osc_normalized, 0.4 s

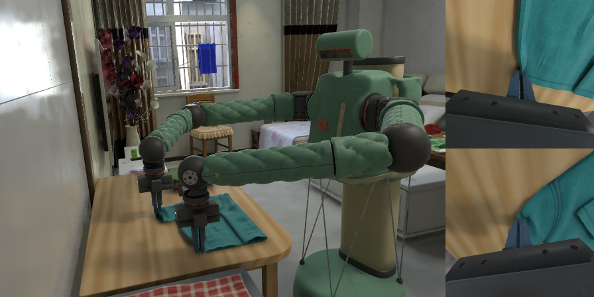R 926 -59 22, 1 0 -100, -97 26 -1, 3. L 923 233 16, 1 0 -100, -97 26 -1, 4. Camera 1297 999 493, -50 -83 -24, -85 53 -5

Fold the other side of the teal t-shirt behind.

[-0.079, 0.022, 0.192, -0.015, -0.058, 0.001, 1.00, -0.028, 0.004, 0.070, -0.014, -0.055, 0.000, 0.89]
